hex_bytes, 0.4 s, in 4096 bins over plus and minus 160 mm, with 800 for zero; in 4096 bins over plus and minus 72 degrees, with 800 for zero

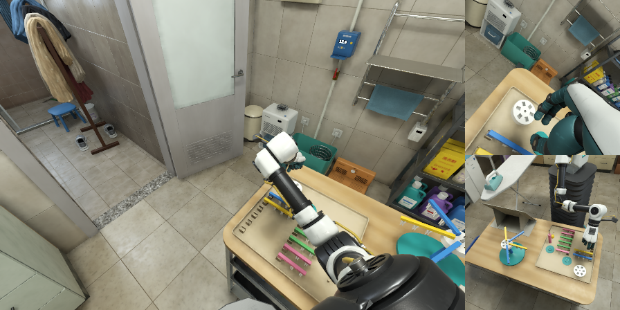R 202 579 547, 0 100 -1, 64 0 77, 20, tips 15 29 124, 24 64 125, 7 65 126, -10 40 66, -22 39 60. Base. Head -30 42. Camera 790, 0 67 74, 100 0 0

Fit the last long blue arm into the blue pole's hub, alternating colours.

81A804C26800800800CAB800800800800800800800800800800800800800800800800800800800800
